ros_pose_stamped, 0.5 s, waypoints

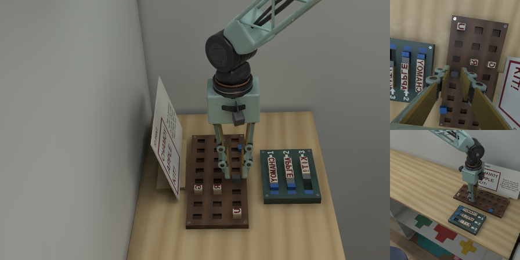R 592 643 949, -1 -1 -100, 0 100 -1, 29. Base. Camera -440 648 1850, 80 7 -60, 4 -100 -6
pose: {position: {x: 0.5923, y: 0.6430, z: 0.9486}, orientation: {x: 0.000, y: -1.000, z: 0.005, w: 0.005}}
gripper: {position: 0.0291}
base: {forward: 0.0000, left: 0.0000, turn_left: 0.000}

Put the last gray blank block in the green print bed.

pose: {position: {x: 0.5927, y: 0.6426, z: 0.9262}, orientation: {x: 0.000, y: -1.000, z: 0.001, w: 0.004}}
base: {forward: -0.0002, left: 0.0000, turn_left: 0.000}
